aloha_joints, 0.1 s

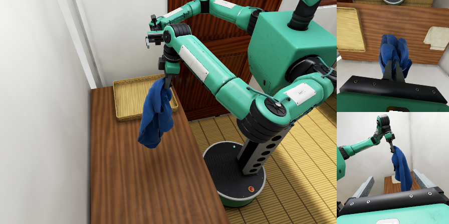R joints 87 62 -99 88 4 65 -102, 615 -242 1381, -1 100 0, 100 1 0, 110. L joints 104 33 -86 96 -86 96 -117, 621 130 1421, 17 0 -99, 0 100 0, 8. Torso joints 908. Base. Camera 693 741 1944, -9 -66 -75, -99 12 1
[1.821, 0.574, -1.495, 1.671, -1.497, 1.681, -2.042, 0.07, 1.525, 1.077, -1.719, 1.536, 0.072, 1.127, -1.789, 1.00, 0.908, 0.000, 0.000, 0.000]

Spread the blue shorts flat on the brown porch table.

[1.823, 0.574, -1.495, 1.674, -1.499, 1.681, -2.040, 0.04, 1.525, 1.078, -1.719, 1.537, 0.072, 1.126, -1.789, 1.00, 0.908, 0.000, 0.000, 0.000]
